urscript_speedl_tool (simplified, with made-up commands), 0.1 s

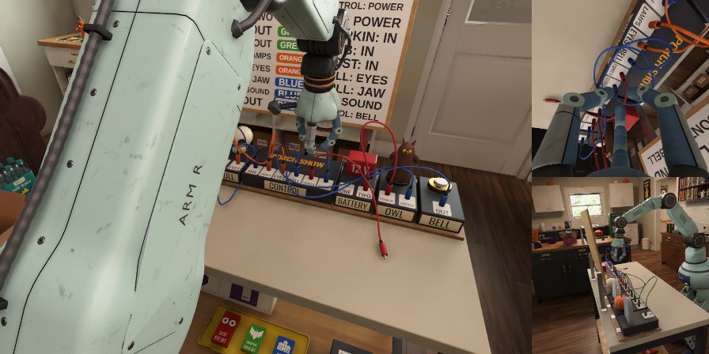R 111 336 617, 5 98 17, 36 -18 92, 24, tips 0 -19 146, 17 10 147, -19 11 147. Base. Camera 491, 0 56 83, 100 0 0

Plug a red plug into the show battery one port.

speedl(in_tool([-0.091, -0.093, -0.118, 0.00, 0.00, 0.00]), a=5)
rq_move(215)
set_thumb([0.000, 0.000, 0.000])
set_index([0.000, 0.000, 0.000])
set_middle([0.000, 0.000, 0.000])
set_base([0.000, 0.000, 0.00])
